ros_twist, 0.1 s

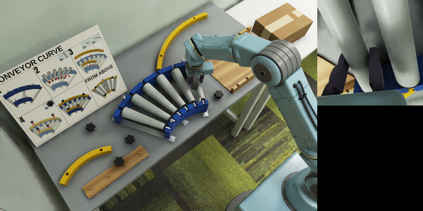R 642 20 52, -5 3 -100, 47 88 0, 33. Base. Camera 195 553 993, 40 -32 -86, -62 -78 0

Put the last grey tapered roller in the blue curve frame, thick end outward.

twist: {linear: {x: 0.001, y: -0.001, z: -0.007}, angular: {x: 0.01, y: 0.00, z: 0.09}}
gripper: {position: 0.043}
cmd_vel: {linear: {x: 0.000, y: 0.000}, angular: {z: 0.00}}
